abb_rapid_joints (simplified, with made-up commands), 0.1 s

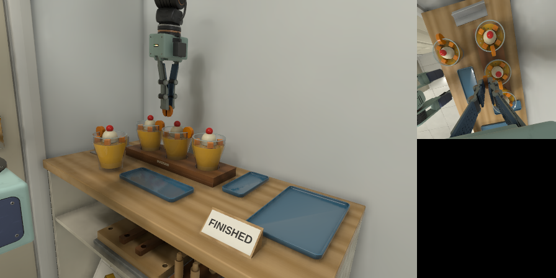R joints -7 27 9 90 -4 63 -75, 537 124 203, 0 1 -100, 100 3 0, 11. Torso joints 409. Base. Camera -2 -445 298, 77 59 -25, 62 -78 6
MoveAbsJ [-6.6,27.0,9.3,90.1,-4.1,63.1,-75.2], v10, fine, tool0;
g_MoveTo 10.6;
Set_torso [408.9];
Set_base [0.0,0.0,0.0];

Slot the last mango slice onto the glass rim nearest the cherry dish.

MoveAbsJ [-1.9,27.4,8.3,89.3,-4.1,63.5,-80.4], v300, fine, tool0;
g_MoveTo 10.0;
